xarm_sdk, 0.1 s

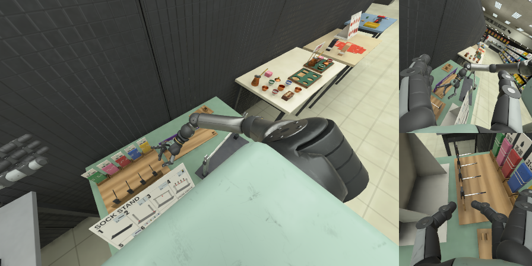R 486 -77 159, 4 80 -60, 100 -5 0, 28, tips 0 -27 145, 23 99 132, 0 19 147, -23 102 129. L 455 158 597, 29 -95 -7, -88 -30 38, 126, tips 0 76 145, 23 -74 147, 0 -74 147, -23 -74 147. Base. Head -39 55. Camera 111 -45 872, 45 -37 -82, -63 -77 0
right.set_servo_cartesian([485.7, -77.1, 158.7, -179.7, -53.5, 86.9])
right.set_gripper_position(190)
right.move_thumb(0.0, -27.1, 145.2)
right.move_index(23.0, 99.3, 132.1)
right.move_middle(0.0, 18.8, 146.8)
right.move_ring(-23.0, 102.1, 129.5)
left.set_servo_cartesian([455.2, 158.0, 597.1, 100.6, -67.5, 7.2])
left.set_gripper_position(850)
left.move_thumb(0.0, 75.7, 144.9)
left.move_index(23.0, -74.1, 146.5)
left.move_middle(0.0, -74.1, 146.5)
left.move_ring(-23.0, -74.1, 146.5)
base.move(0.0, 0.0, 0.0)
head.move(-39.3, 54.5)

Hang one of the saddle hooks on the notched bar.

right.set_servo_cartesian([480.6, -56.6, 138.9, -180.2, -53.9, 87.1])
right.set_gripper_position(83)
right.move_thumb(0.0, -22.0, 144.2)
right.move_index(23.0, 101.9, 129.6)
right.move_middle(0.0, 11.6, 144.3)
right.move_ring(-23.0, 101.5, 129.9)
left.set_servo_cartesian([455.1, 158.0, 597.1, 100.6, -67.6, 7.2])
base.move(0.0, -0.1, 0.0)
head.move(-39.1, 54.6)
